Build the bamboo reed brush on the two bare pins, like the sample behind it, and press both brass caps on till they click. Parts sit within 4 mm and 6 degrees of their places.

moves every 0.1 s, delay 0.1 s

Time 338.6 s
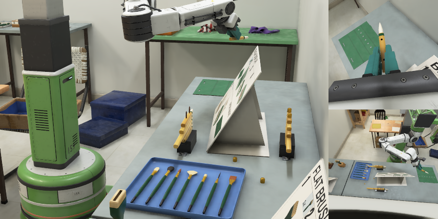C519 R571576686552564557574500433013e480552598

B495454501
B495451500
B495449500
B494448501
B494446501
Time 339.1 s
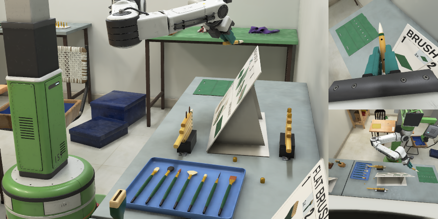C519 R562576662552563557574500433013e471552574

B494444500
B494443500
B494442501
B494442501
B494442500
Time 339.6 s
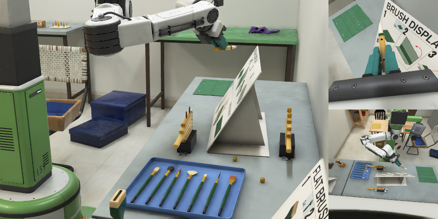C519 R550576633551563558574500433013e460552545

B494443500
B494444501
B494446501
B495448501
B495449500
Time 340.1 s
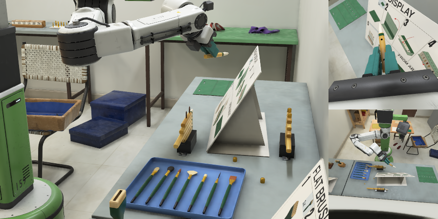C519 R539576604551563558575500433013e449552516

B495451500
B495455501
B496458501
B496461500
B496465500
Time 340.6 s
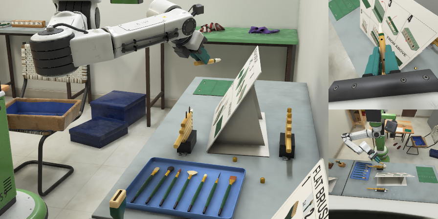C519 R530576580551563558575500434013e440552491

B497469500
B497473500
B498477500
B498481501
B498486501
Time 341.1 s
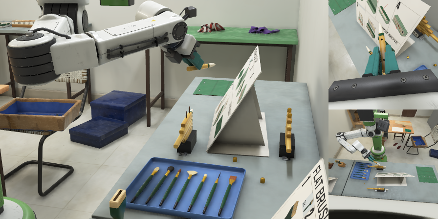C519 R524576564551563558575500434013e434552476

B499491500
hold
hold
hold
hold
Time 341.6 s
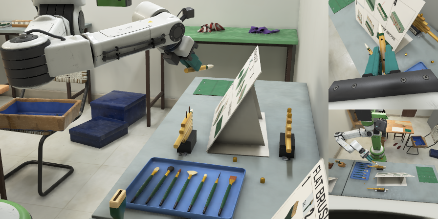C519 R523576561551563558575500434013e432552472

hold
R498503501500498500500
R496506502500496500500
R493513503501493499500
R490520505502489499500
R487528507502486499500
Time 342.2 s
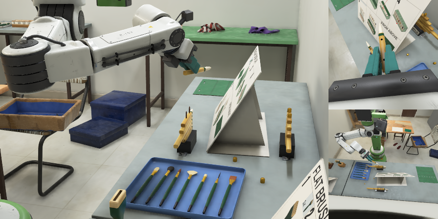C519 R521579561548563561578500438013e431556472

R485534509502483499500
R484539511502482498500
R485542512502483499500
R488540513502485499500
R491534512502488499500
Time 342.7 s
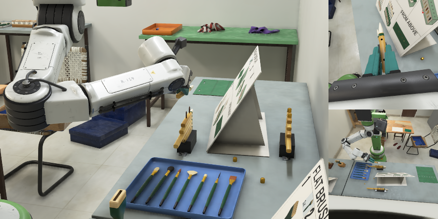C519 R514597566530559575593500463013e428578478

R495523510501492500500
R498513508
R500506505500499500500
hold
hold
